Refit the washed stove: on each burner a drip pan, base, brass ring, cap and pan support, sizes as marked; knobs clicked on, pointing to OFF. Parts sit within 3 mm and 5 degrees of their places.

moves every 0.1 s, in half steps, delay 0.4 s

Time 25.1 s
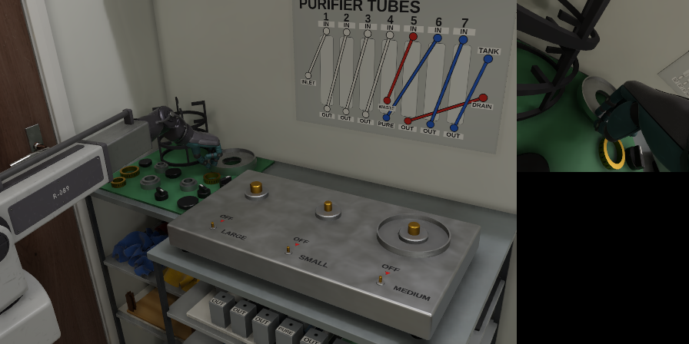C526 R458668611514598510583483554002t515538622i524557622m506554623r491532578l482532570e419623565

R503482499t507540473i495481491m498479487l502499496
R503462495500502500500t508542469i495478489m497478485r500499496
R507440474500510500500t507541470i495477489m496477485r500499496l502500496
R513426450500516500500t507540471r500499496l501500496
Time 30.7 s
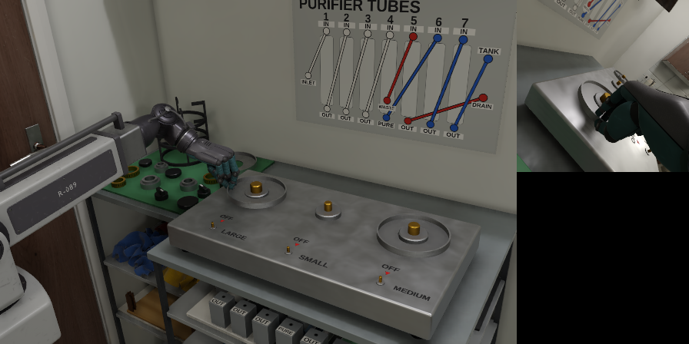C526 R477651545525596491591473468001t515539621i523557621m506555622r492528565l483531557e423612534

R478496586502466505500i501503500m500505500l500501506
R477504588502464505500m500501501r500501503
R477512588502464505500r499501503l500501502
R477516588502464505500r499501503
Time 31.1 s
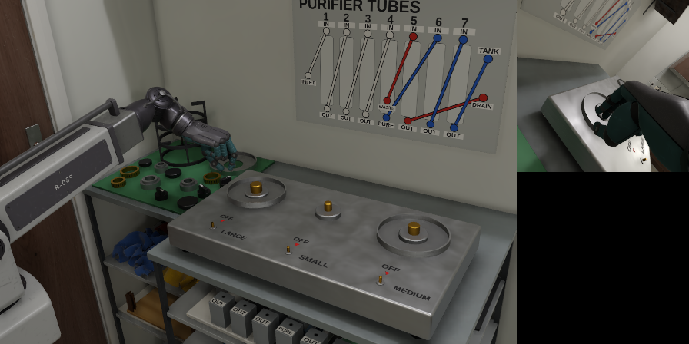C526 R473643556525597495595475482020t515531621i523567623m506566622r492529571l483531562e421605539

R476518590501464507500r499501503l500501502
R476522590501462507500r500501503l500501502
R477526588500462504500l500501502
R477528588500464504500l500500504
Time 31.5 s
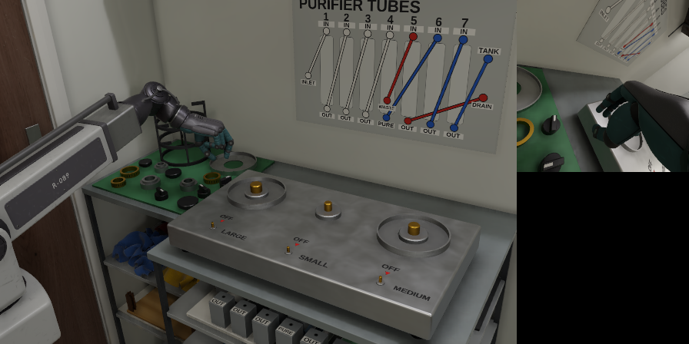C526 R468644575521598501597479507022t515529621i524566623m506567623r491530574l482532566e419605547

R477534588499464506500r500500501
R478542586499466506500
R482552570500472504500
R487556552501478503500
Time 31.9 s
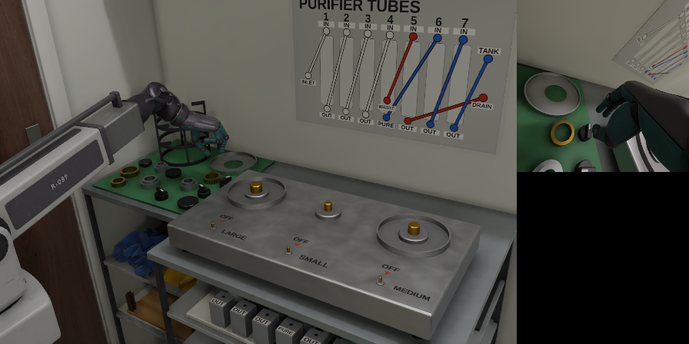C526 R462650594517598505593483533022t515529621i524566623m506567623r491531577l482533568e418608557

R495548529501488503500
R500534509
R502518501502498501500
hold
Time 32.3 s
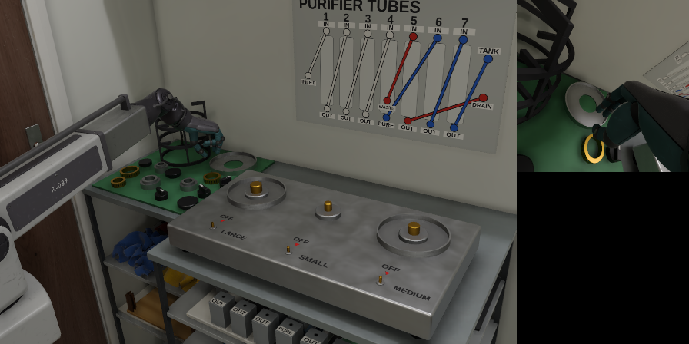C526 R458660610513599507584486552022t515529621i524566623m506567623r491531579l482532570e420615566

R503500499
hold
hold
R502516501i500499500m500497499
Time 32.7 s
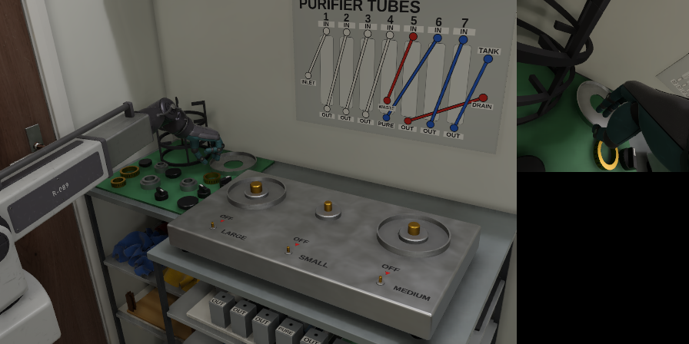C526 R458664611512599507583486554022t515529621i524566623m506567623r491531579l482532570e420619566

R502532501t500504501i500496500m500494500
R502536501i500496500
R502530501t500504500i500495499m500495500
R502516501t500505500i500495499m500494500
Rt500505500m500494500
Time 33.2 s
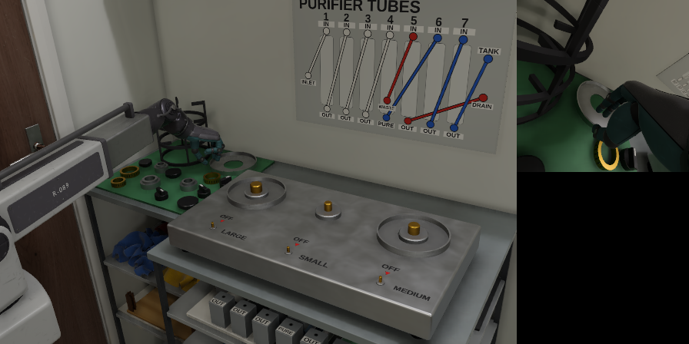C526 R458667611512599508583486554021t515529622i524565623m506565623r491531579l482532570e420622566

Ri500499500m500495500
Rt500505500m500499500
Rt500505500i500499500
Rt500505500i500495499
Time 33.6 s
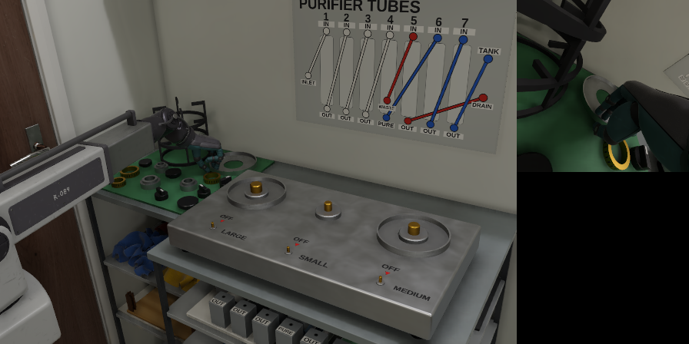C526 R458672611512599508583486554009t515535622i524559622m506558623r491531579l482532570e420625567

Rt500504500
Rt500500499i500495498
Rt502518491i498492497m499490495r500500497l501500499
Rt505534479i496483494m499481490r500499496l501499496
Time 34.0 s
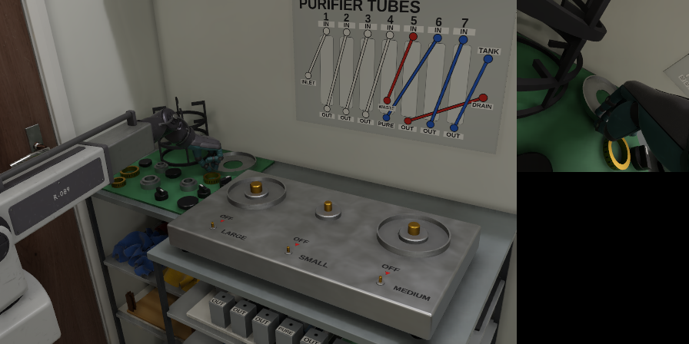C526 R458672611512599508583486554001t515541623i524557622m506556623r491531579l482532570e420625567

Rt508544467i494477490m498476485r500499496
Rr500499496l501499496
Rt509544467i492478489m499476485r500499496l502500496
Ri494478489m498476485r500499496l502500496
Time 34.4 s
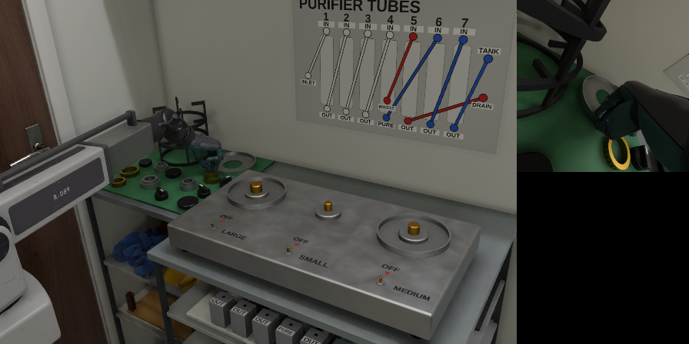C526 R458672611512599508583486554000t515542622i524555621m506554623r491531578l482532569e420625567

R503496499r500499496l501500496
R503480499m498475484r500499496l500499496
R505462496500502500500
R511438483500504500500r500499496l500500497
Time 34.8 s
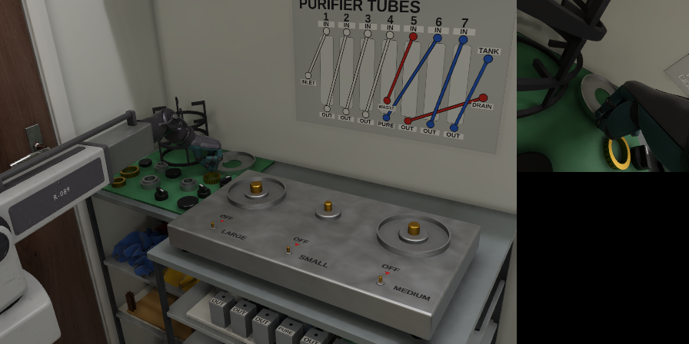C526 R458672611512599508583486554000t514543621i524554621m506554623r492530573l483531564e420625567

R518422467500506500500
R529420447500508500500r500500496
R539428432500512500500
R546438420500514500500
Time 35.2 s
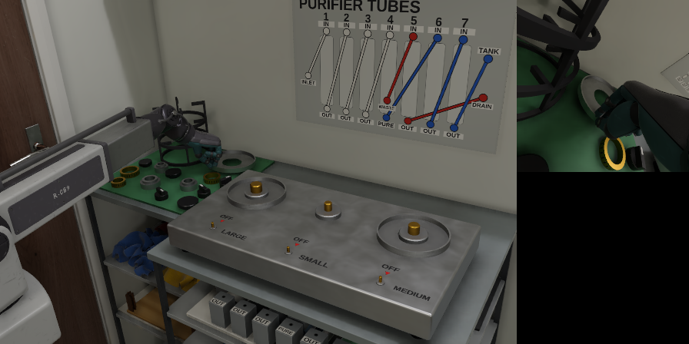C526 R458666611512599507583486553000t515544621i524554621m506554623r492529569l483530559e421618566

R548448417500514500500m498475483r500500497
R551454414500516500500
R552458412498516499500
R551464410498516499500
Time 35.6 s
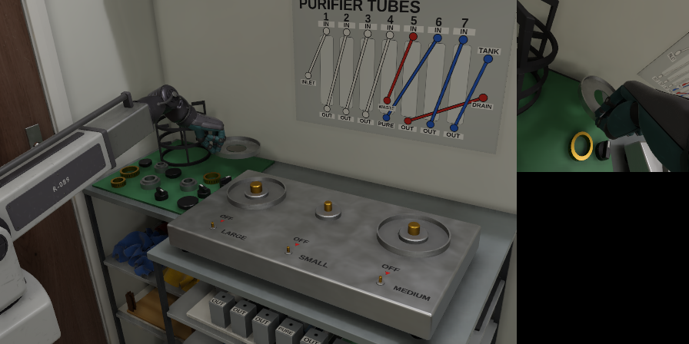C526 R466648596512599507588486546000t515544621i524554621m506554623r492528566l483531557e425605555

R551466410501516498500
R551470410500516500500
R551472410498516499500
R554474409498516499500
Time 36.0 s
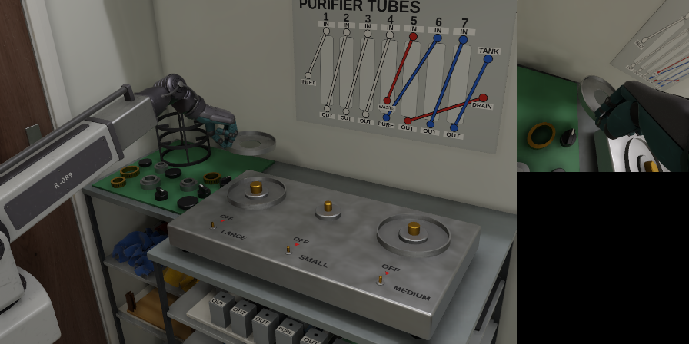C526 R475640579512599505592487537000t515544621i524554621m506554623r492528565l483531557e432598541

R554472409498516499500
R554472409498518499500
R552474408498518499500
R552476408498516499500
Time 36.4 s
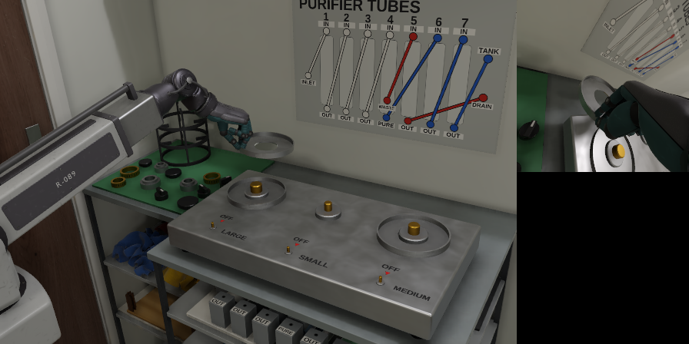C526 R486633559513599504596486526000t515544621i524554621m506554623r492528565l483531557e439593526

R554478409499516497500m498474483
R554480409501516498500
R552482408500516500500
R552488408498518499500
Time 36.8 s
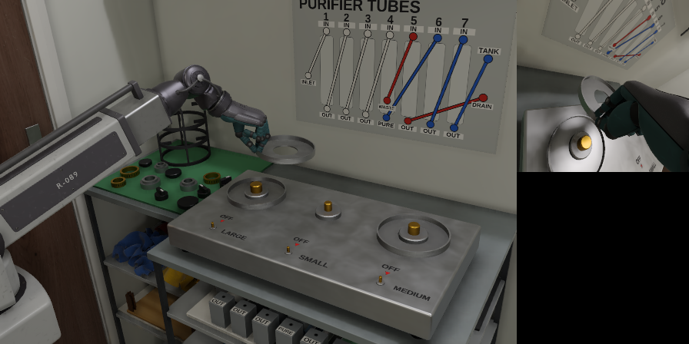C526 R498627539513599502598487514000t515544621i524554621m506554623r492528565l483531557e447588513

R553494411498518499500
R546510425498514499500
R533526443498510499500
R518532471498506499500
